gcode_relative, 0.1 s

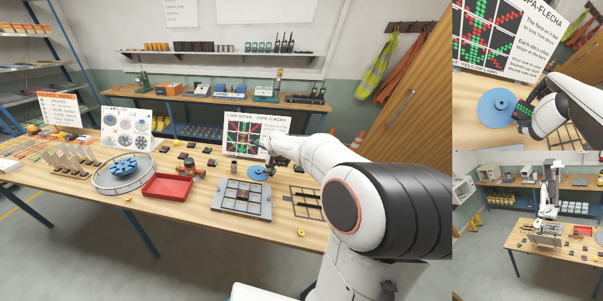R 677 76 80, 2 7 -100, 91 -42 -1, 31, tips 21 31 176, 21 103 177, 9 64 89, -14 60 80, -31 60 72. Base. Camera 27 176 655, 79 18 -59, 23 -97 0

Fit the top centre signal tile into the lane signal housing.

G91 G1 X-4.2 Y4.1 Z1.0 A-0.1 B0.4 C4.5 S15.8
